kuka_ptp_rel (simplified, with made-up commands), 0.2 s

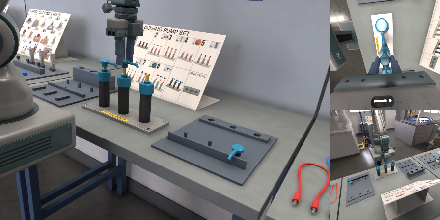R joints 30 8 23 129 -4 44 -93, 414 -51 176, 1 1 -100, 100 -2 1, 30. Torso joints 562. Base. Camera -199 -610 339, 78 51 -36, 57 -82 8

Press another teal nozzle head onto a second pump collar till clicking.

PTP_REL {A1 0.17, A2 -0.88, A3 0.00, A4 -0.64, A5 0.58, A6 1.46, A7 -0.59}
GRIP(20.3)
